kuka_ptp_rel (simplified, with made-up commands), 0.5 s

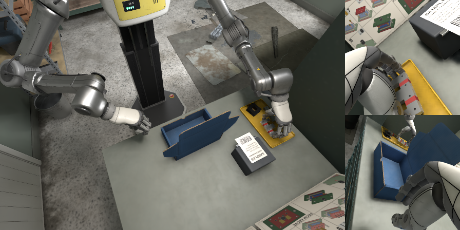R joints 16 56 -34 127 60 -53 -10, 520 -205 132, 11 10 -99, 46 87 14, 24, tips 15 30 134, 25 70 135, 7 71 135, -11 71 131. L joints 28 30 -21 78 27 -60 17, 734 339 38, 0 0 -100, -100 9 0, 79, tips 11 -4 134, 25 -98 136, 6 -99 135, -11 -99 131. Torso joints 879. Base. Camera 876 -201 766, -47 19 -86, 43 90 -3

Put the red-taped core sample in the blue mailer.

R: GRIP(24.0)
L: PTP_REL {A1 -5.27, A2 5.80, A3 0.22, A4 19.31, A5 9.24, A6 -7.48, A7 -7.10}
L: GRIP(63.9)
L: SET_thumb({thumb_x -1.0, thumb_y -0.6, thumb_z -0.1})
